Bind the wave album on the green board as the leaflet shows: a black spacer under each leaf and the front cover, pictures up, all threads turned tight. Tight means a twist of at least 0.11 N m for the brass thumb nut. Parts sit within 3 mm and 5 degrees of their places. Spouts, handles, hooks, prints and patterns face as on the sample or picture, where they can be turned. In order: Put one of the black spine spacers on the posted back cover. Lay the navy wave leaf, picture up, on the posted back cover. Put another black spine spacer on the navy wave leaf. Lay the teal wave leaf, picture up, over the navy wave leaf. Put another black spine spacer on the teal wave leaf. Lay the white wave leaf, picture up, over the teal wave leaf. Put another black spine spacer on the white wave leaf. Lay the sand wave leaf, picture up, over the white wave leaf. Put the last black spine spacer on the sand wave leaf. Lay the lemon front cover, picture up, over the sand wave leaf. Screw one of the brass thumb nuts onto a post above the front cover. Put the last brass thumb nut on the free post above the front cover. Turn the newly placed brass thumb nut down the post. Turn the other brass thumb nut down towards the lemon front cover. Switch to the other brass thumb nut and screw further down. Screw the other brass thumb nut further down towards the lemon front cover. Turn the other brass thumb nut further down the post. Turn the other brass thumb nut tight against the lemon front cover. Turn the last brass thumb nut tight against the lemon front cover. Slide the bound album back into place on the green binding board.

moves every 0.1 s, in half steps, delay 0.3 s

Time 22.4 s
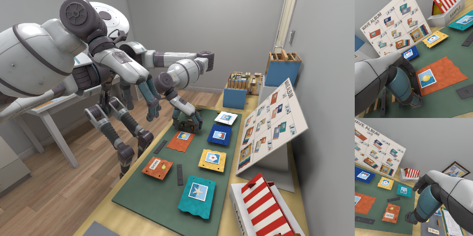C532 R468553355499600500580500440079t521508653i530608655m506608655e347548342 L504619418500600500405500533086t521496653i530389655m506390655e540562522

L500484500i500500499e501486501
L500476500i500501501e501480501
L500468500i500501501e501478501
L500464500e501480501
L500466500e501482501
L500470500
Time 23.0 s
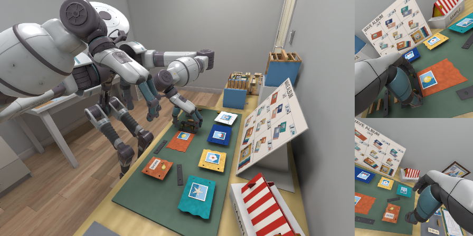C532 R468553355499600500580500440079t521508653i530608655m506608655e347548342 L504615418500600500405500533086t521495653i529388655m506390655e540560522

L500480500
L500488500
hold
hold
hold
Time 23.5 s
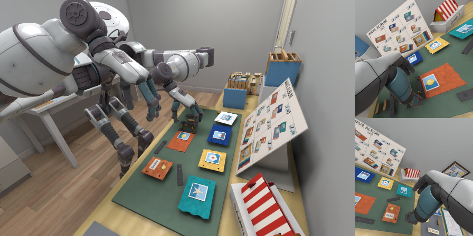C532 R468553355499600500580500440079t521508653i530608655m506608655e347548342 L504608418500600500405500533085t521495653i529389655m506390655e540556522

L506498497t500497500i500502500m500502500
L516492493i500503500
L532486487500502500500t500501500i500498500m500500499
L548482483t500494500i500502500m500503499
L569482476499504501500t500499500i501500500m500501500e503486520
L582484468500504500500t500498500e503486517
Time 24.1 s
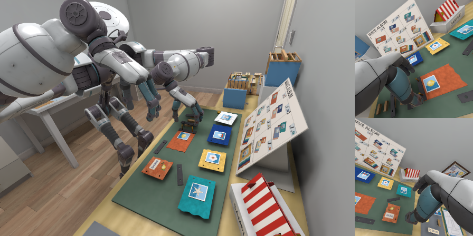C532 R468553355499600500580500440079t521508653i530608655m506608655e347548342 L505607417500600500405500533082t521493653i529391655m506391655e540555522

L589492467500504500500t500490500i500506500m500503500e504496518
L586502467499504499500t500501500i500501500m500499500e503500514
L576512471499504499500m500499500
L565514474499504499500
L549518481
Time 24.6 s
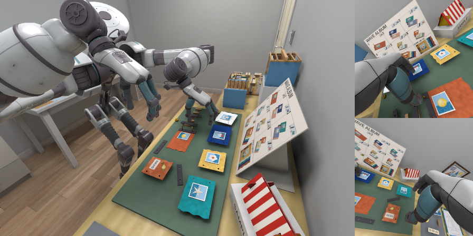C532 R468553355500600500580500440079t521508653i530608655m506608655e347548342 L522603411500600501407499536076t521489654i530392655m506393654e541553526

L540516486497502500500
L525512491
L516508493
L506504497
hold
